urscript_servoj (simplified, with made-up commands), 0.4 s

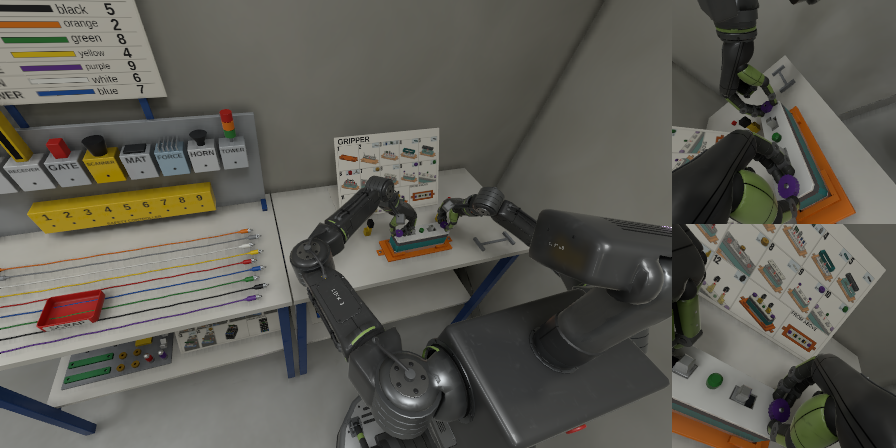R joints 53 44 -45 113 39 -95 54, 517 -221 94, -1 0 -100, 99 -13 -1, 20, tips 15 29 125, 24 64 125, 6 63 125, -10 40 63, -21 39 57. L joints 80 16 -77 74 97 -66 -34, 519 -48 95, 0 1 -100, -6 100 1, 20, tips 14 -29 124, 23 -64 125, 6 -64 125, -9 -40 64, -21 -39 57. Torso joints 352. Base. Camera -40 387 815, 65 -24 -72, -29 -96 7
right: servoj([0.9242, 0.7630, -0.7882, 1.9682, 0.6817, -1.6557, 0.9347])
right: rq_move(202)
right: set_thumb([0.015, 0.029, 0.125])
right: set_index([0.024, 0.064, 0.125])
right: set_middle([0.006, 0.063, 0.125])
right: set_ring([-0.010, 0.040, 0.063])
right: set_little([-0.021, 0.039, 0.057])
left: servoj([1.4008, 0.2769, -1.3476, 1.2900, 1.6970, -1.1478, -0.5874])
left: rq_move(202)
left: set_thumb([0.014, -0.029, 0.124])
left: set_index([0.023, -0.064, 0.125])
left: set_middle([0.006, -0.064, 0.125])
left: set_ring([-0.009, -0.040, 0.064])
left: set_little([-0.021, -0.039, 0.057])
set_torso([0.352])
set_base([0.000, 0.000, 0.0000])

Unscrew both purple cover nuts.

right: servoj([0.9124, 0.8747, -0.7375, 1.8350, 1.1284, -1.3158, 0.1734])
right: rq_move(243)
right: set_thumb([0.017, 0.044, 0.121])
right: set_index([0.023, 0.057, 0.124])
right: set_middle([0.006, 0.058, 0.123])
right: set_ring([-0.010, 0.040, 0.059])
right: set_little([-0.021, 0.039, 0.054])
left: servoj([1.4900, 0.3500, -1.5199, 1.5936, 1.2109, -1.0127, 0.4745])
left: rq_move(242)
left: set_thumb([0.016, -0.042, 0.121])
left: set_index([0.022, -0.058, 0.124])
left: set_middle([0.006, -0.058, 0.123])
left: set_ring([-0.009, -0.040, 0.059])
left: set_little([-0.020, -0.040, 0.055])
set_torso([0.353])
set_base([0.000, 0.000, 0.0002])
